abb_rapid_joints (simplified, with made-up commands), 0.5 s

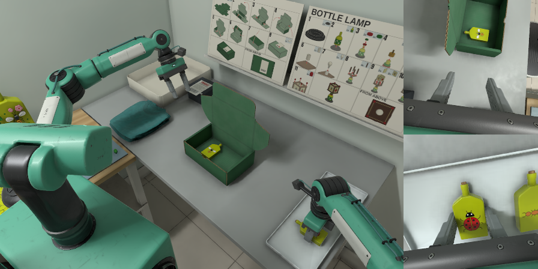R joints 106 68 -114 114 92 -79 -36, 511 -371 16, 1 1 -100, 99 -17 1, 47. L joints 104 41 -93 68 125 -91 -73, 692 255 209, -10 -46 -88, -98 21 0, 56. Torso joints 446. Base. Camera -18 -377 837, 58 45 -67, 57 -82 -5
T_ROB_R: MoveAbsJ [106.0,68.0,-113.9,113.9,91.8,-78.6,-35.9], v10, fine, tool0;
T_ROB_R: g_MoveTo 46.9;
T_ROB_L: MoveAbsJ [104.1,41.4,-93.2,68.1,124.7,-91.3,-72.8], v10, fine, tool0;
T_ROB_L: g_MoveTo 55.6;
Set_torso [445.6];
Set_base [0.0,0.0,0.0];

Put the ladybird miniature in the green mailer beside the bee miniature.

T_ROB_R: MoveAbsJ [110.4,62.1,-108.8,114.2,98.2,-84.8,-18.2], v200, fine, tool0;
T_ROB_R: g_MoveTo 33.8;
T_ROB_L: MoveAbsJ [104.0,41.4,-93.2,68.0,124.7,-91.3,-72.9], v10, fine, tool0;
